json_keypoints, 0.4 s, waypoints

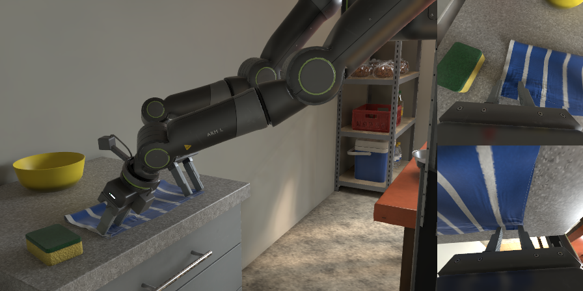R 527 -101 18, -37 38 -85, -71 -70 -1, 34. L 710 63 18, 46 -37 -81, -62 -79 0, 33. Camera 635 858 351, -17 -96 -23, -98 19 -3
{"right": {"points": [571.1, -146.7, 119.4, 546.1, -81.9, 17.9, 507.5, -119.8, 17.6]}, "left": {"points": [654.7, 107.8, 114.4, 693.8, 42.4, 17.9, 726.8, 84.3, 17.7]}}

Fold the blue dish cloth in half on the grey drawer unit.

{"right": {"points": [571.3, -148.7, 128.8, 546.2, -83.7, 27.4, 507.5, -121.8, 27.1]}, "left": {"points": [656.2, 109.5, 124.4, 695.1, 44.4, 27.6, 728.3, 86.7, 27.4]}}
